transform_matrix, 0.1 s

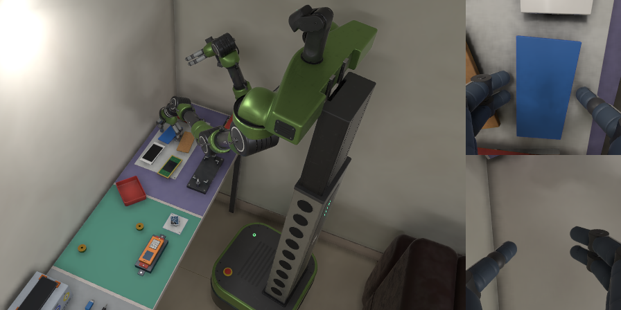R 603 -185 1227, 73 14 -67, -5 99 16, 58, tips 0 -38 146, 12 37 147, -12 37 147. L 656 -58 826, -1 0 -100, 100 6 -1, 72, tips 0 45 146, 12 -44 147, -12 -44 147. Base. Camera -318 1097 2445, 31 -57 -76, -84 -54 7
right matrix: -0.683 -0.048 0.729 0.603 0.086 0.986 0.145 -0.185 -0.726 0.161 -0.669 1.227; gripper: 0.058; thumb: 0.000 -0.038 0.146; index: 0.012 0.037 0.147; middle: -0.012 0.037 0.147
left matrix: -0.058 0.998 -0.014 0.656 0.998 0.058 -0.001 -0.058 0.000 -0.014 -1.000 0.826; gripper: 0.072; thumb: 0.000 0.045 0.146; index: 0.012 -0.044 0.147; middle: -0.012 -0.044 0.147
base: 0.000 0.000 0.000

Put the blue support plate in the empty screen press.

right thumb: 0.000 -0.039 0.146; index: 0.012 0.037 0.146; middle: -0.012 0.037 0.146
left matrix: -0.059 0.998 -0.013 0.656 0.998 0.059 -0.003 -0.058 -0.002 -0.013 -1.000 0.826; gripper: 0.071; thumb: 0.000 0.043 0.146; index: 0.012 -0.042 0.147; middle: -0.012 -0.042 0.147
